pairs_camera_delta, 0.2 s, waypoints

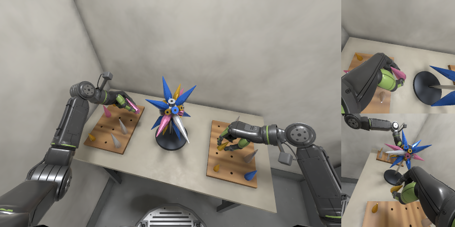R 194 117 566, -40 60 69, -76 -64 11, 6, tips 15 31 124, 16 60 125, 7 44 65, -10 41 57, -21 40 53. L -169 -26 708, 69 60 41, 4 53 -85, 10, tips 15 -29 124, 15 -65 125, 7 -44 65, -10 -41 58, -21 -41 53. Base. Head 0 52. Camera 1417, 0 -61 -79

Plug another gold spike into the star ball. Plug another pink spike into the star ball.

R: position x=-25 y=-37 z=-9 rotation rx=-0.6 ry=-1.9 rz=+12.2 grip=-6 thumb thumb_x=+1 thumb_y=+12 thumb_z=-3 index index_x=+2 index_y=-11 index_z=-4 middle middle_x=+0 middle_y=+0 middle_z=-2 ring ring_x=+0 ring_y=+0 ring_z=-1 little little_x=+0 little_y=+1 little_z=-1 | L: position x=+15 y=-6 z=-18 rotation rx=-6.6 ry=+8.1 rz=-8.2 grip=-10 thumb thumb_x=+1 thumb_y=-10 thumb_z=-3 index index_x=+2 index_y=+10 index_z=-3 middle middle_x=+0 middle_y=+0 middle_z=-2 ring ring_x=+0 ring_y=-1 ring_z=-1 little little_x=+0 little_y=-1 little_z=-1 | head pan=+0.0 tilt=+0.1
